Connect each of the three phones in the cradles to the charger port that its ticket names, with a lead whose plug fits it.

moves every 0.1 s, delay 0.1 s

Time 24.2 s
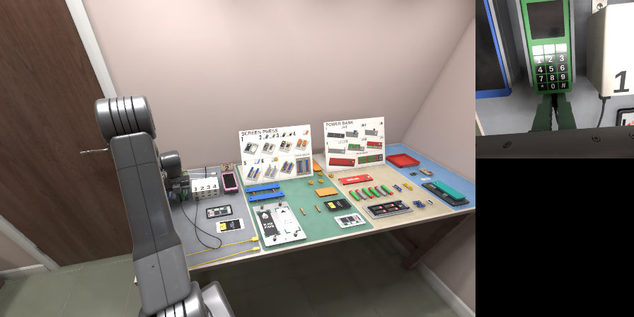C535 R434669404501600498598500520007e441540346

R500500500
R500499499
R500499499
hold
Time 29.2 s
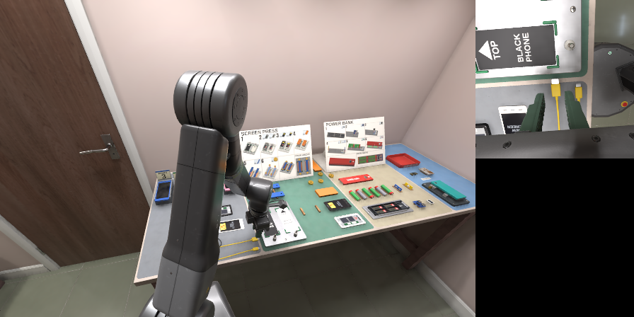C535 R520668358500600500521500402027e491526328

R496520498
R499514499
R500508499
R500503499
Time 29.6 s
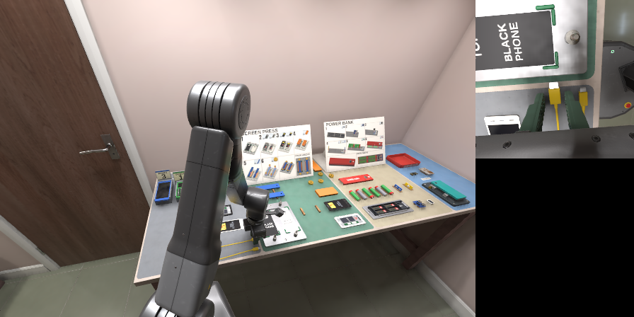C535 R518677357500600500521500402027e493531336

hold
R499500499
R499500499500500500473
hold
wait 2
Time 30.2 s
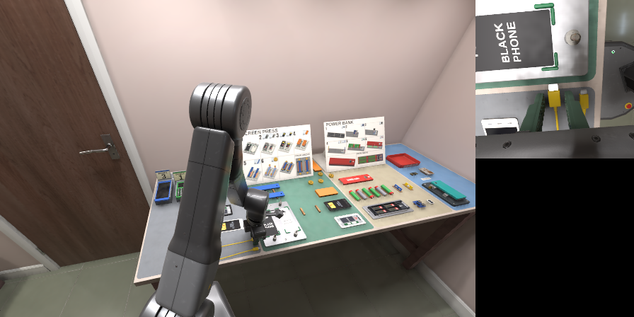C535 R518678357500600500521500402025e493532337

hold
hold
hold
hold
R500491500
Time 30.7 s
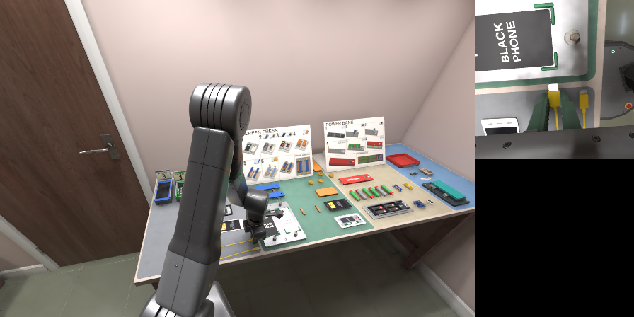C535 R518678357500600500520500402014e493532337

R499481500
R497466501500498500500
R493457505500494500500
R482463514500484500500
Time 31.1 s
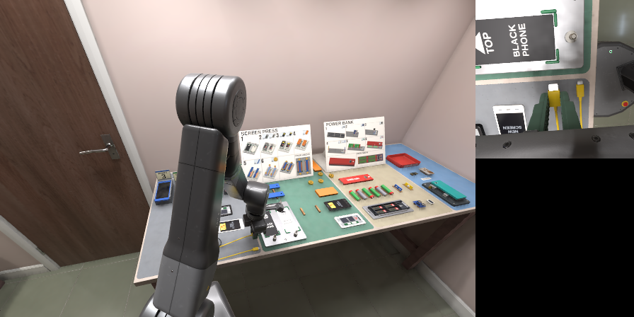C535 R518667357500600500523500403014e490527330

R471477524500475500500
R465489529500470500500
R464497530500468500500
R463500529500468500500
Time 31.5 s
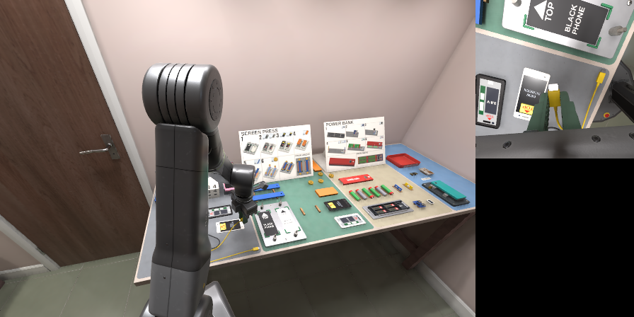C535 R505658368500600500558500419014e481522324

R463500529500468501500
R464499530500468501500
R464499530501469501500
R464499529501469500500
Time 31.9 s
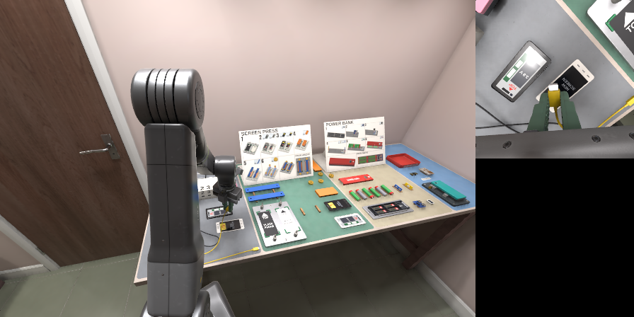C535 R490658382500600499590500456014e473524330

R464500528500468500500
R464500529500469500500
R467501528500471501500
R475507522501478501500
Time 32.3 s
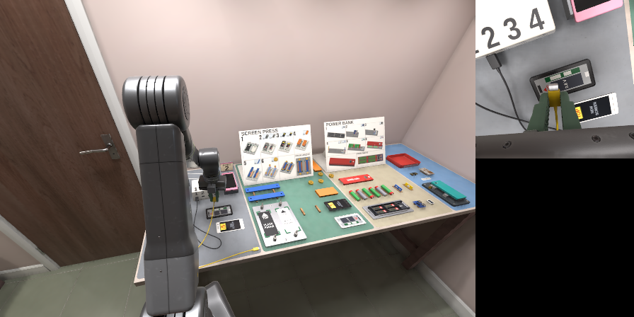C535 R472659397500600499600500508014e463530337

R484515516501487500500
R492521511500494500500
R497522509
R499520506
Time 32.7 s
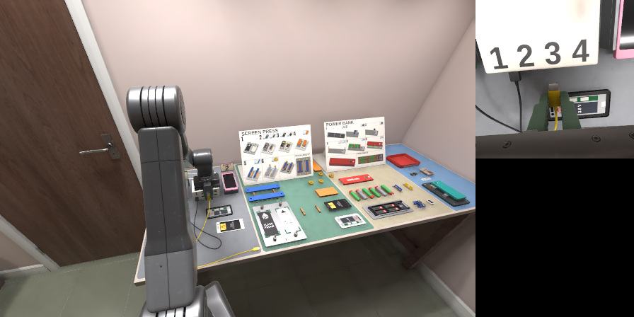C535 R468666402500600499598500520014e460534343

R499516504
R499509502
hold
R500499498
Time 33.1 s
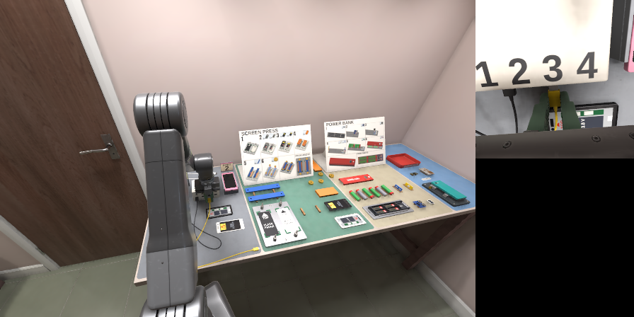C535 R467672404500600500598500520014e459539349

hold
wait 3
R501499498
hold
R500499499
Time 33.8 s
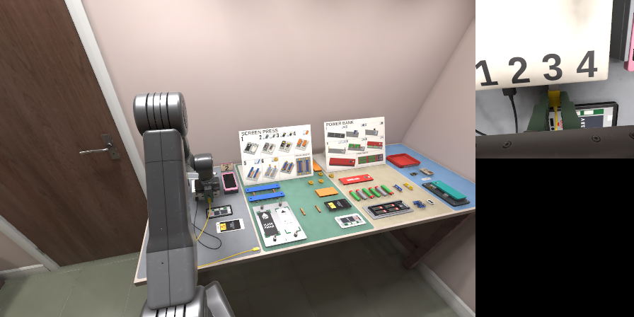C535 R468672404500600500598500520014e460539349

hold
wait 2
R500499502
R501499504
R500499505
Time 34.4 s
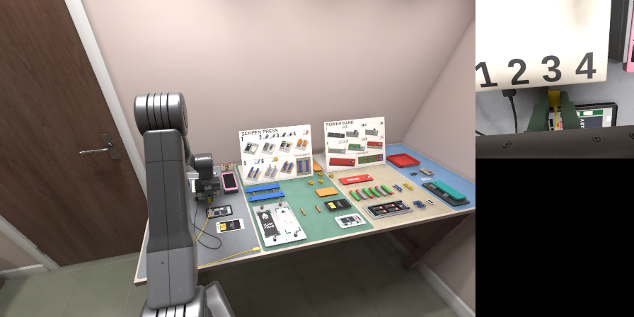C535 R468672405500600500598500520014e460539349

R499499505
R499499505
R499499504
R499499505
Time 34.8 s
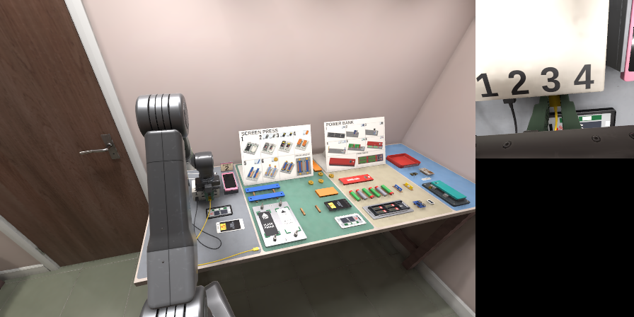C535 R468672407500600499598500520014e460541350

R498499506501500500500
R498499508
R497499510
R497499512
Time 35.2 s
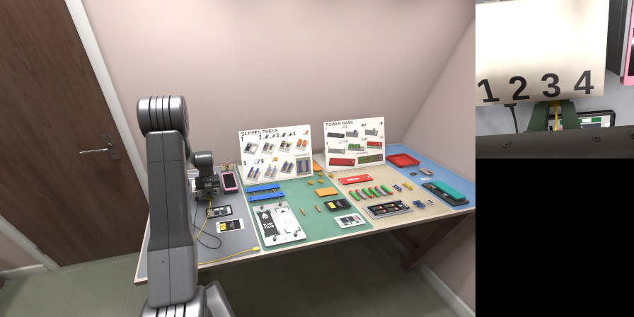C535 R467672409500600498598500520014e459542352

R497499514
hold
hold
R498499506
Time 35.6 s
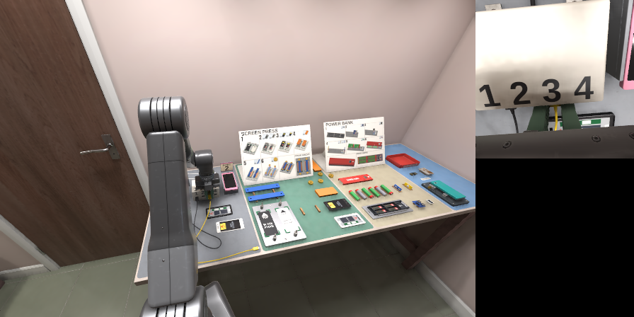C535 R467672411501600497598500520014e459543353

R499499502
R500499500
R500499498
hold
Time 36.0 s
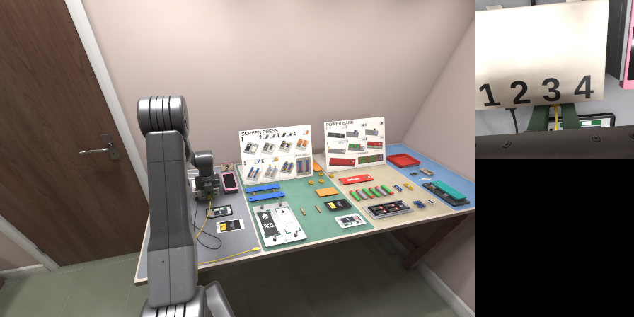C535 R467672410500600500598500520014e459541351

hold
R500499498500500500510
R500499498500500500505
hold
hold
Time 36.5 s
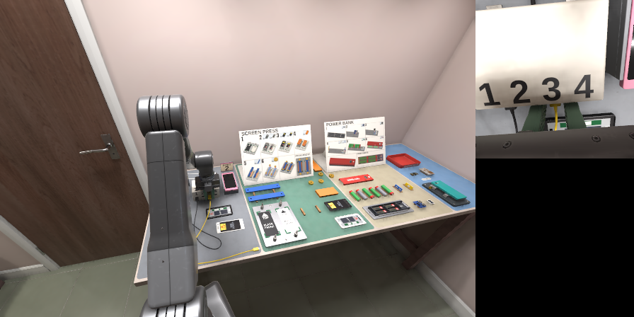C535 R467672409500600500598500520024e459541351

hold
hold
R500495498
R500487497
R504477492500503500503
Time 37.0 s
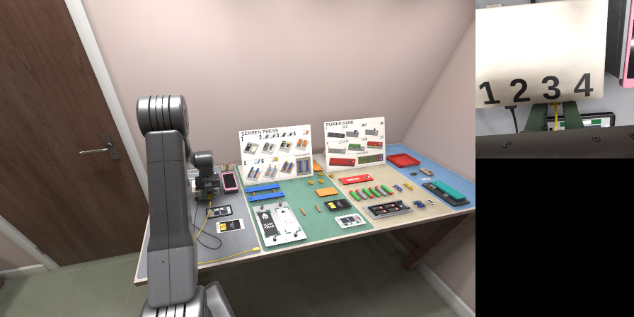C535 R467670409500600500598500520019e460540349

R511469484500509500500
R521474474500517500500
R530488464500524500500
R536499460500529500500
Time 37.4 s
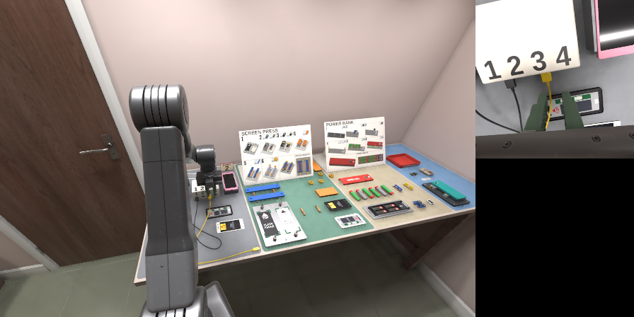C535 R472660403500600500600500506022e463533342

R537501459500531500500
R537501459500531500500
R537501458500530500500
R537501458500530499500
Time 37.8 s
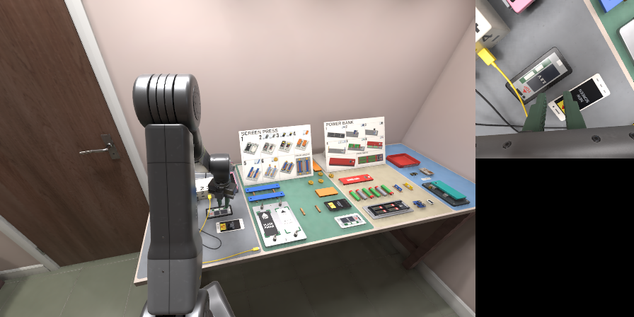C535 R490661383499600500590501456022e474526332

R537501459500530499500
R537501459499530500500
R537501459499530500500
R536501460500530499500
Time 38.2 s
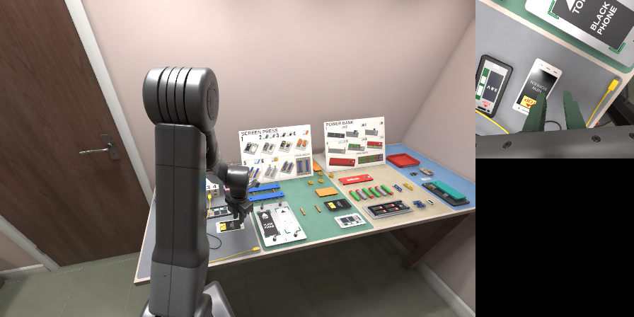C535 R505661367499600500565501424022e480523326

R534500462500528499500
R528500468500523499500
R519501478500516499500
R510500488499509500500
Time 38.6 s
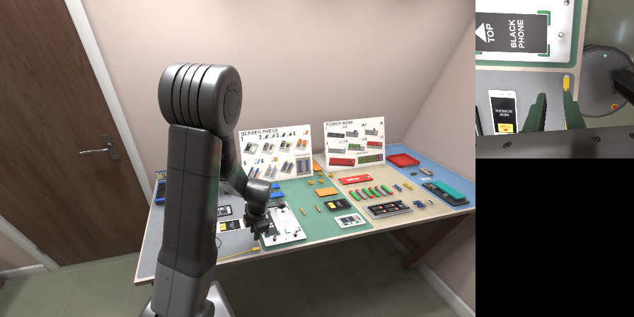C535 R519662351500600501528501404022e488521320

hold
hold
hold
hold
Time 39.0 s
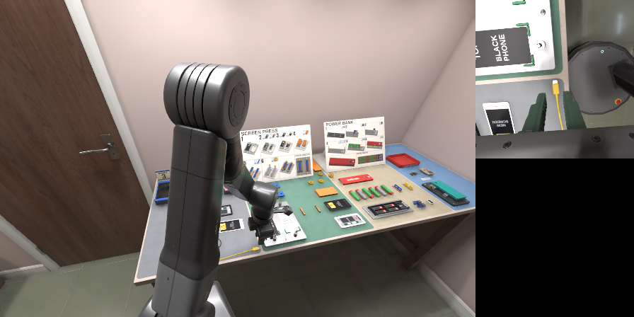C535 R522662348500600500520500402022e490521319

hold
hold
R499500500
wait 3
R497506499
R494513498500499500500
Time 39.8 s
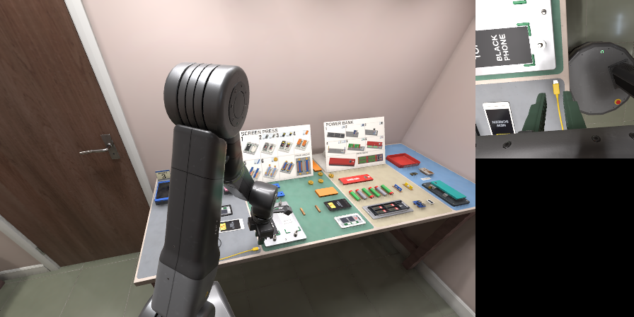C535 R522662348500600500520500402022e490521319

R492521497
R492525496501499499500
R494524497
R496520498500499500500
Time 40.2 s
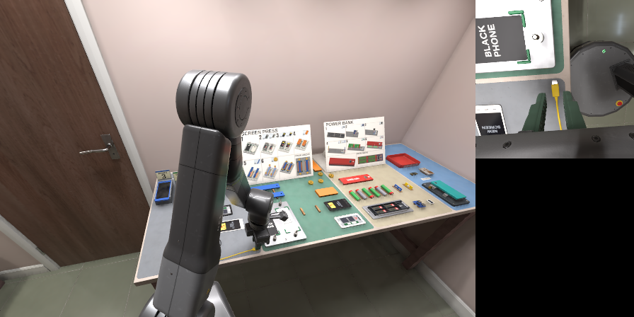C535 R519671347500600500521500402022e492526327

R498514499
R499509499
hold
hold
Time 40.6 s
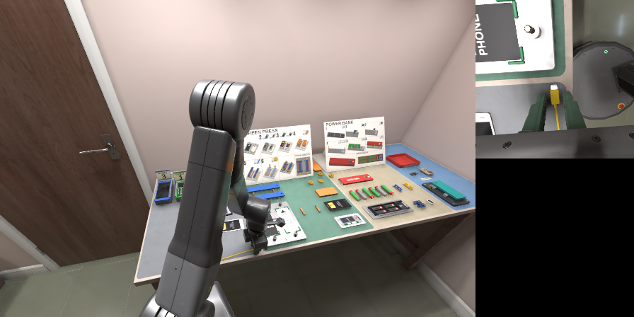C535 R518678347500600500522500403022e495530334

hold
R500500500500500500477
hold
hold
hold
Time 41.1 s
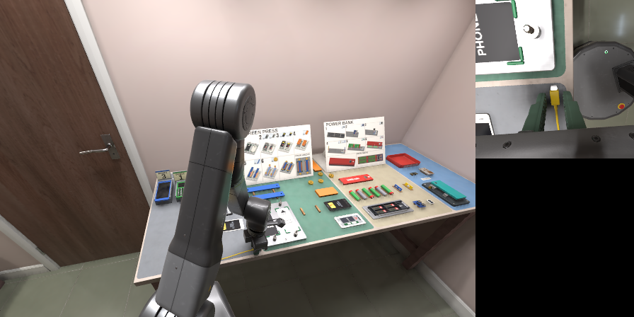C535 R518678347500600500522500403019e495530334

hold
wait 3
R499492499
R499482499
R497468501500499500500
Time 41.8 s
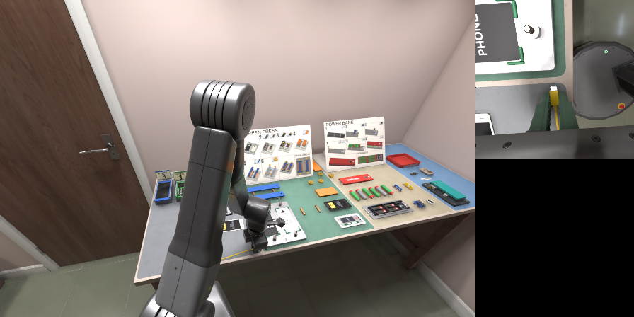C535 R518675346500600500522500403010e493528330

R492458504500496500500
R478463511500490500500
R465475520500485500500
R457487525500481500500
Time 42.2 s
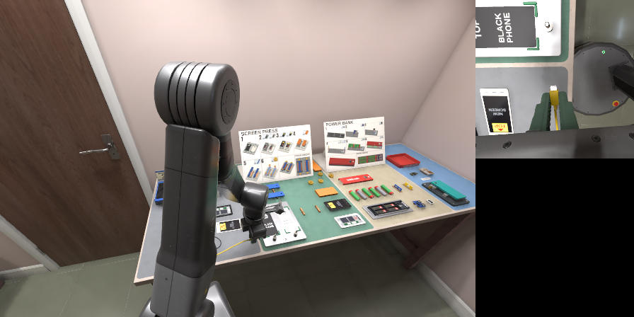C535 R514661349500600500530500404010e485520319

R455494526500479501500
R454497527500479501500
R453497527500479501500
R453498527500479501500
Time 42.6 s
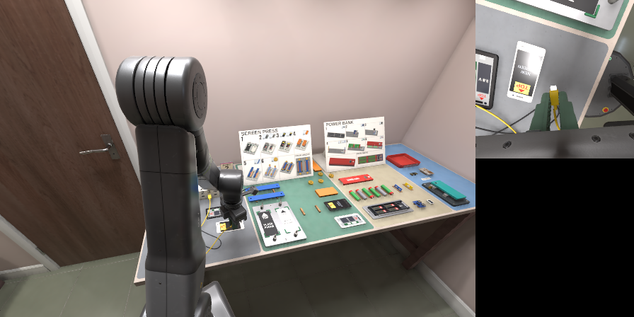C535 R495657361500600500557499418010e474519319

R453498526501479500500
R452498525501479500500
R451499523500479501500
R451500520500479501500
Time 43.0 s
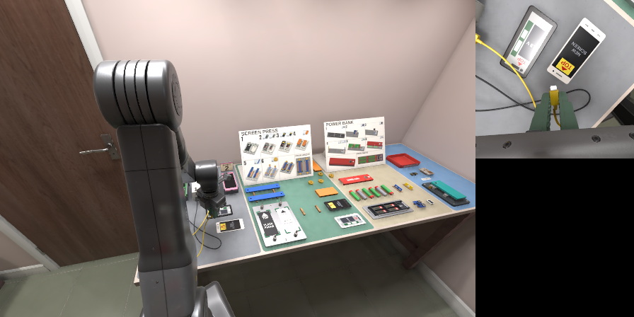C535 R474656373501600500580499440010e464521322

R450501517500479501500
R448502514500480501500
R448502511500480501500
R448503510500480500500
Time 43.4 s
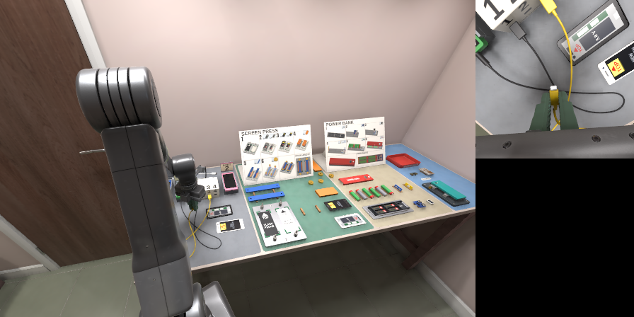C535 R449657382500600500596500472010e451525326

R448503510501480500500
R448503510500480501500
R450502510500481501500
R456505510500483501500
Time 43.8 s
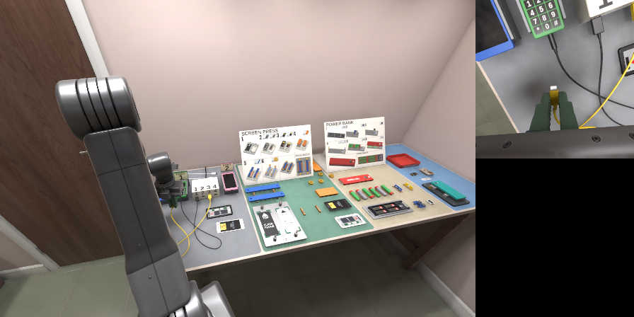C535 R429658386501600500600499498010e442528328

R463508509500487501500
R477514509500492500500
R489518510501496500500
R496518509
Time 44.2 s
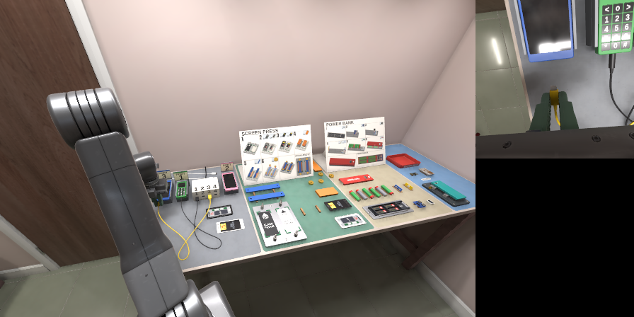C535 R413664391501600500598499519010e432536334

R499514507
R500508503
hold
hold
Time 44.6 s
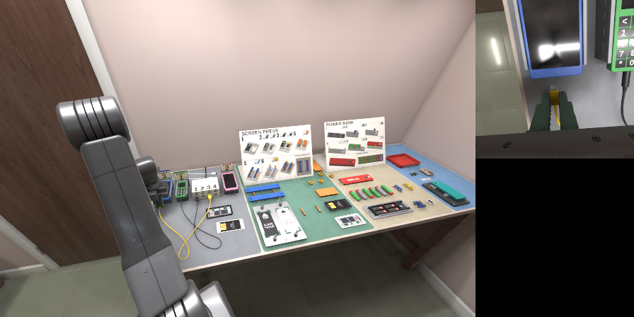C535 R412669394500600500598500520010e430539337

hold
hold
R501499499
R502499499
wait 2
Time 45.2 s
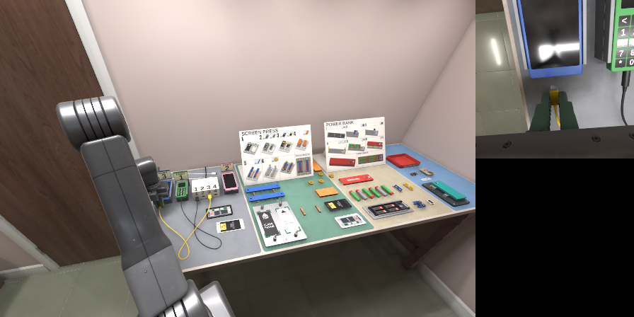C535 R412669394500600500598500520010e430539337

hold
R502500502
R504500505
R503499506
R500499506
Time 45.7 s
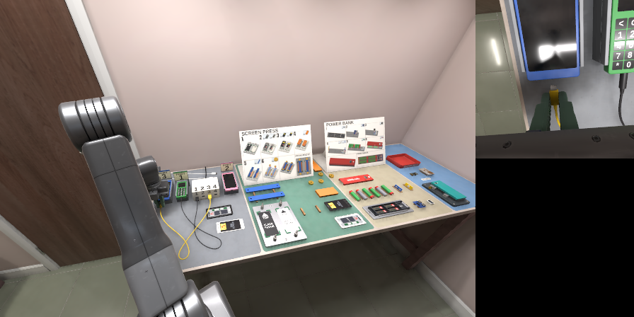C535 R413669395500600500598500520010e431539338

R499499505
R499500504
R499499504
R499499505
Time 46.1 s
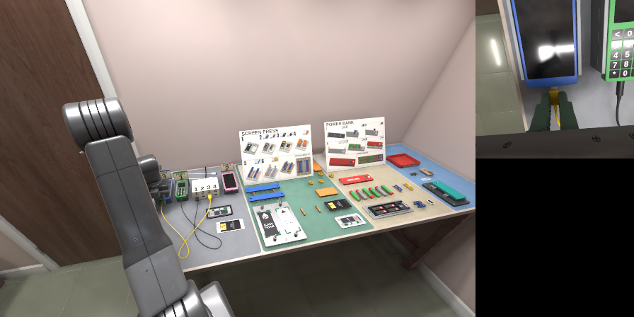C535 R413669397500600500598500520010e431540339

R499500507
R499500507
R499500507
R499500508
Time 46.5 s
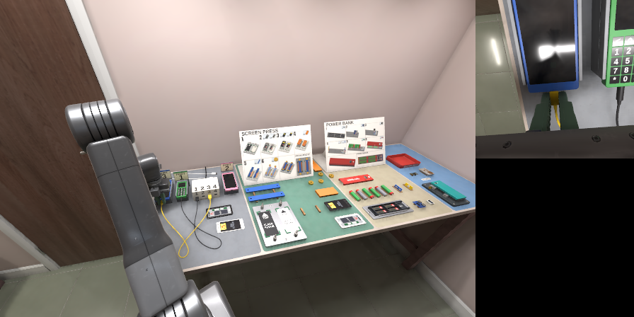C535 R412669399501600499598500520010e430541341

hold
R499500507
R500500504502500501500
R501500500
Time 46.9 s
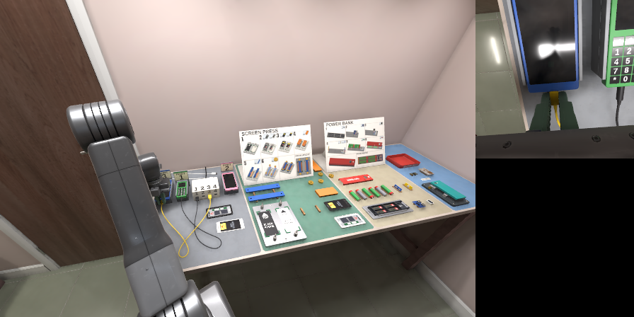C535 R412669400501600498598500520010e430542341

hold
R501500500
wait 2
R501500500500500500510
R501500500500500500508
hold
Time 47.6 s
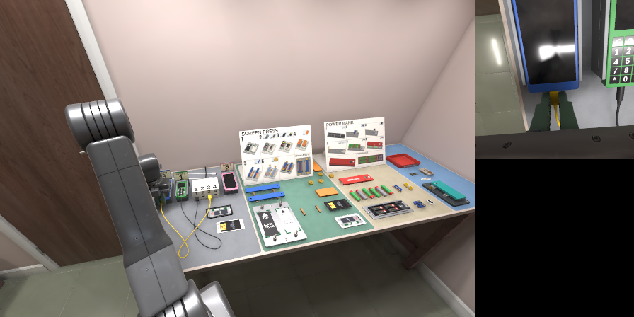C535 R412669399500600499598500520010e431541340

hold
hold
hold
R500494499
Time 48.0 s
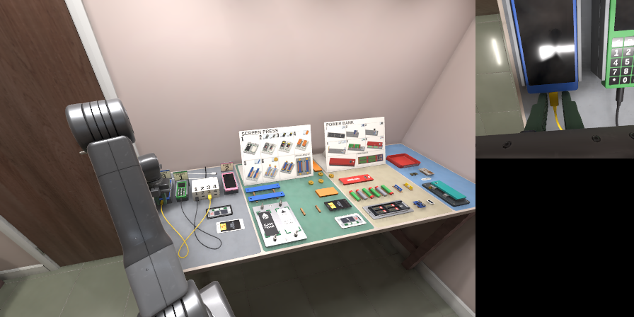C535 R413669399500600499598500520018e431541340

R500486498
R506477499501503500508
R515469503500509500500
R528471510500517500500
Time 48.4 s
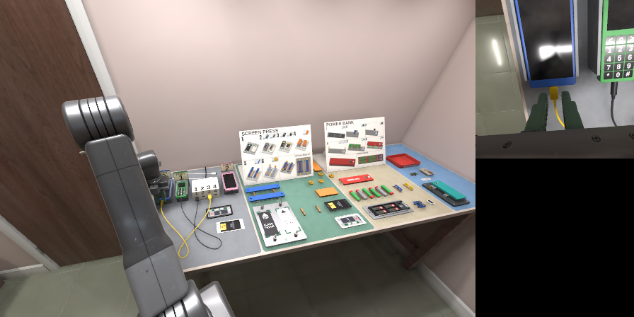C535 R414662399500600500599500516018e435536336

R540483519500525500500
R547492524500530500500
R548495526500531500500
R548495526500531500500
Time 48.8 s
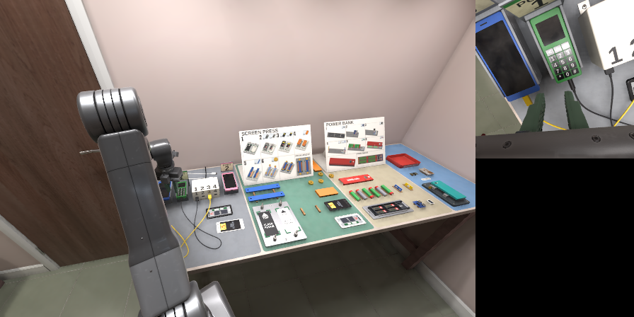C535 R429655406500600500599500483026e443535338

R547496527500531499500
R543498531500531499500
R537501536500532500500
R531504541500532500500
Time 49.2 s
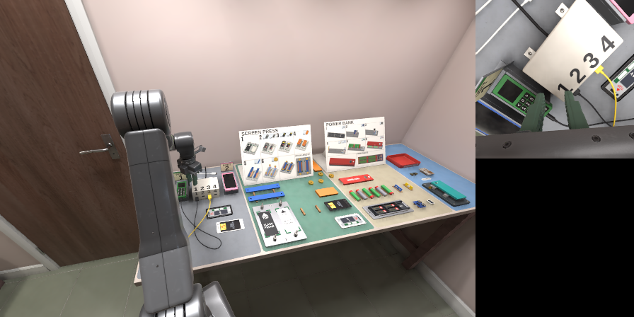C535 R449653419500600500580500440026e452538346

R525507546501531499500
R520510549501530499500
R517511549501530500500
R515510548501529500500
